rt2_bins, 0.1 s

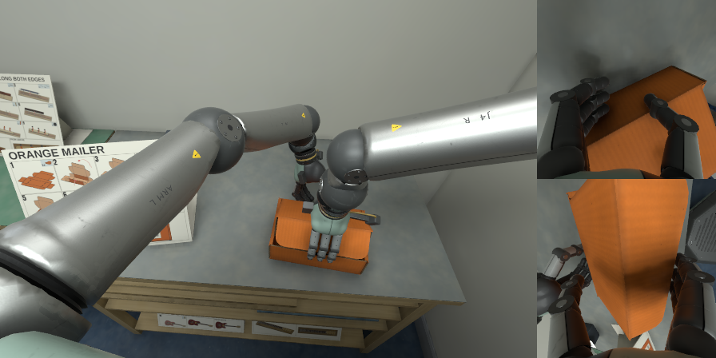R 503 -28 141, 29 2 -96, -96 -6 -29, 126, tips 0 -74 145, 23 72 147, 0 72 147, -23 72 147. L 646 -10 56, -22 -35 -91, -26 -88 40, 50, tips 0 35 145, 23 -33 147, 0 -33 147, -23 -33 146. Base. Camera 134 18 687, 66 16 -73, 24 -97 0

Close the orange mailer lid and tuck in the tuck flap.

0 123 128 138 128 127 128 3 128 130 128 128 127 127 128 127 127 128 127 128 128 128 128 128 128 128 152 128 128 128 128 128 128 128 128 128 128 128 128 128 128 128
